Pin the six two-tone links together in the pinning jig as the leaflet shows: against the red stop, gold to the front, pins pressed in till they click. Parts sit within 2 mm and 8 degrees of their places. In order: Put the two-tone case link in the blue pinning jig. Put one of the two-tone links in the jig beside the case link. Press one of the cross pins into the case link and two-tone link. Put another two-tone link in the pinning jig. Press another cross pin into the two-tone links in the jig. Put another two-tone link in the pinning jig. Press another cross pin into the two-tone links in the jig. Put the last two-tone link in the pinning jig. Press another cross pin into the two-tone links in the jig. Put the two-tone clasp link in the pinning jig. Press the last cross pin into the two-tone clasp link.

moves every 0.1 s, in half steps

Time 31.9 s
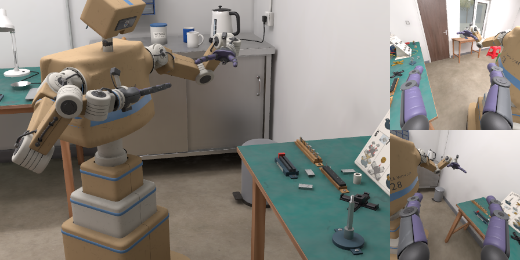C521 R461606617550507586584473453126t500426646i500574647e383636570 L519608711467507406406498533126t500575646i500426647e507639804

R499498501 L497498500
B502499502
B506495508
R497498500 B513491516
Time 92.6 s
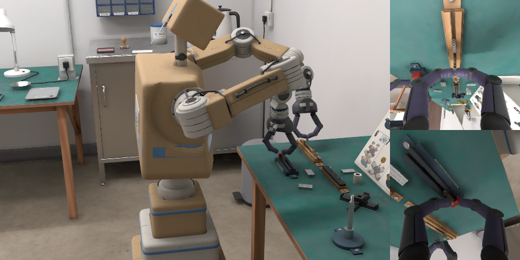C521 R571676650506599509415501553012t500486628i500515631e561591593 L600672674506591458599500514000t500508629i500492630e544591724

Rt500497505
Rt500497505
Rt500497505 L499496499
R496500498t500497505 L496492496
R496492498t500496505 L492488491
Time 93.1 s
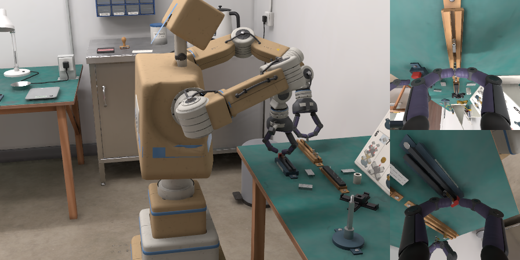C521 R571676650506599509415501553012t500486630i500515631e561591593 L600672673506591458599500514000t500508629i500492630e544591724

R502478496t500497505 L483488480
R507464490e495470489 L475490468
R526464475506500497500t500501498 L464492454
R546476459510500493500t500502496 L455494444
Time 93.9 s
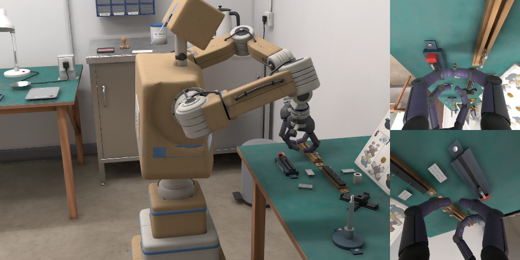C521 R589669636513597522415500553013t500485630i500515631e566587570 L585670653506591459599500514000t500508629i500492630e544589722

R572498439519500488500 L453496442
R565498446517500489500 L460498452
R553504455513502490500 L468500464
R542512463510502493500 L477502473
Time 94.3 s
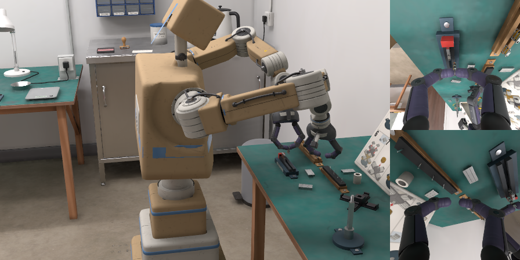C521 R603670625521592534415500553013t500485630i500515631e566592553 L576670643506591459599500514000t500508629i500492630e545589718

R527518477e500514480 L483504483
R513522490 L489504491
R503518497 L496502498
R499512501
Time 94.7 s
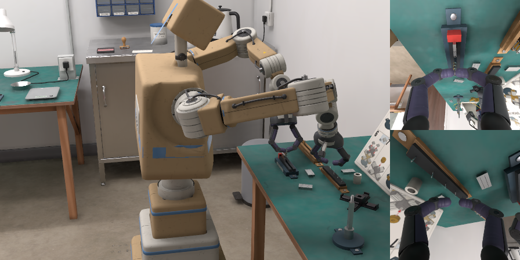C521 R607674622522591536415500553013t500485630i500515631e567594551 L574671640506591459599500514000t500508629i500492630e546590716

R497504500
R497500500
hold
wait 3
R497498503 L497498503
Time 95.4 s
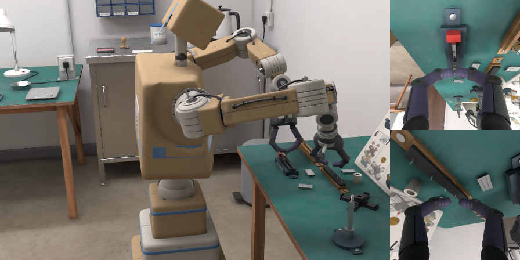C521 R607675622522591536415500553013t500485630i500515631e567595550 L575671640506591459599500514000t500508629i500492630e546590716

hold
R497496503
hold
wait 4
R497504500 L499506501500502503500
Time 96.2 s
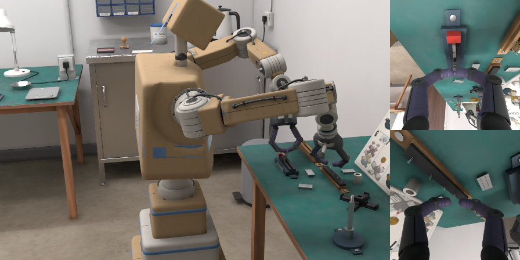C521 R607675622522591536415500553013t500485630i500515631e567595551 L574672640506591459599500514000t500508629i500492630e546590716

R497510500 L497512500500504506500
R497514500 L499516499
R497514500 L497514500
R497512500 L497512500e503508494
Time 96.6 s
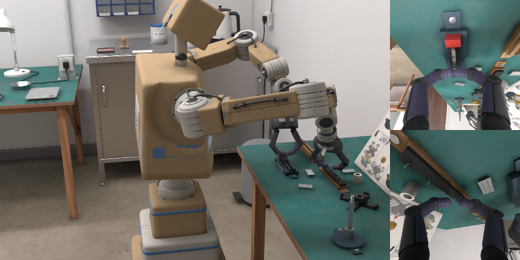C521 R607678622522591536415500553013t500485630i500515631e567597551 L575675640503591459599503512000t500508629i500492630e546592715

R499506501 L497512500e502502496
R499502501 L499512501e503508497
L497510503e503512500
L497506506e501508501
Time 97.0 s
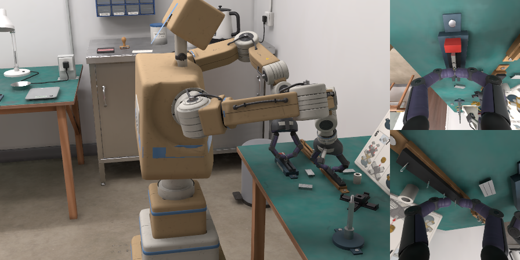C521 R607680622522591536415500553013t500485630i500515631e567598551 L575678640503591458599503512000t500508629i500492630e547594715

L496502507
L497498508
L497498511
L497498511
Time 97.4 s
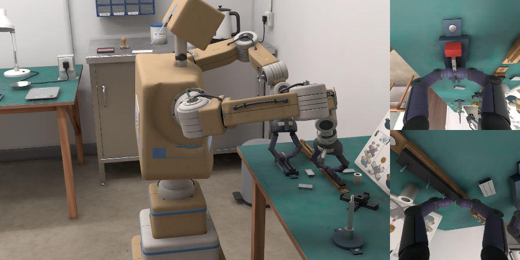C521 R607680622522591536415500553013t500485630i500515631e567598551 L574678642503591458599503512000t500508629i500492630e546594716

L497498508
hold
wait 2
Rt500505500i500495500 Lt500495497i500510494
Lt500500499i500501500
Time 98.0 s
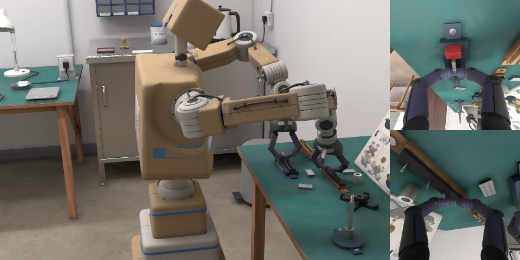C521 R607680622522591536415500553013t500485630i500515631e567598551 L574678643503591458599503512000t500508629i500492630e546594717

Ri500495500 Lt500502500i500498500
Rt500504500i500495500 Lt500504500i500496500
Ri500495500 Lt500504500i500496500
Rt500504500i500495500
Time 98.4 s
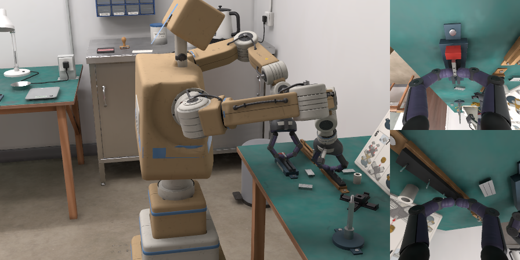C521 R607680622522591536415500553000t500492630i500508631e567598551 L574678643503591459599503512007t500512629i500489630e546594717

Rt500502500i500499500 Li500497500
Rt500502498i500496497 Lt500501501
Rt500503498i500494497 L497492500t500501501
Rt500506496i500490494 L497484500
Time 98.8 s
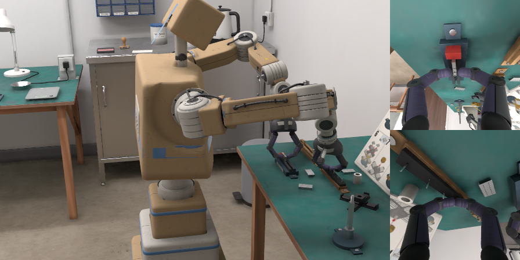C521 R607680622522591536415500553000t500493630i500506630e567598551 L574678643503591458599503512011t500514630i500486630e546593717

R497494500t500508495i500487492 L499472501t500501500
R497488500 L499458501
R497476500 L514452509
R497466500 L538458522499500499500
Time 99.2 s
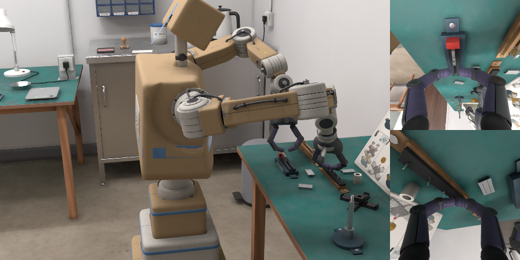C521 R607679622522591536415500553000t500493630i500506631e567597551 L575672643503591458599502512013t500515630i500486630e545589718

R493456504 L561472535
R481448512 L580488546497498497500
R461454526 L584496547
R435474542 L580498546499498496500
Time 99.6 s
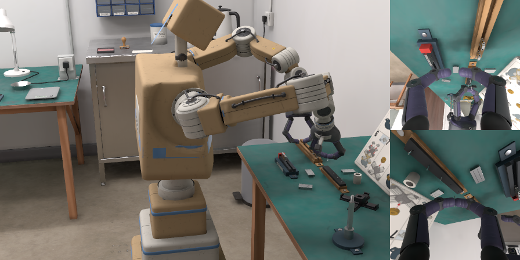C521 R604669625523591536415500553000t500493630i500506631e566591551 L591668652504590457599502513013t500515630i500486630e545589717

R418490553 L566506537
R414496557e502488545 L543520525500498497500
R417498555e502490548 L525528515
R421498551e500492552 L510526507
